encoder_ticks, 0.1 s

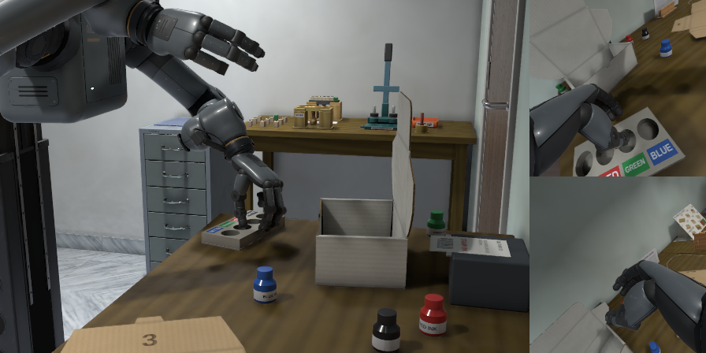R joints -29 66 50 143 -133 65 -64, 472 -335 1162, 80 38 -46, 43 -90 1, 40, tips 16 18 124, 26 75 124, 6 75 124, -13 40 67. L joints 39 34 -74 117 15 -66 72, 445 -86 837, -8 -17 -98, -92 39 0, 32, tips 17 -23 123, 26 -71 124, 6 -71 125, -13 -40 67. Torso joints 655. Base. Camera 617 -1229 1192, -13 97 -22, 99 13 -1
1724,2797,2612,3670,538,2793,1317,40,16,18,124,26,75,124,6,75,124,-13,40,67,2491,2429,1211,3374,2224,1294,2872,32,17,-23,123,26,-71,124,6,-71,125,-13,-40,67,655,0,0,2048

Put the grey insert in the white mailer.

1724,2797,2612,3670,538,2793,1317,40,16,18,124,26,75,124,6,75,124,-13,40,67,2481,2424,1203,3356,2208,1312,2873,32,17,-23,123,26,-71,124,6,-71,125,-13,-40,67,655,0,0,2048
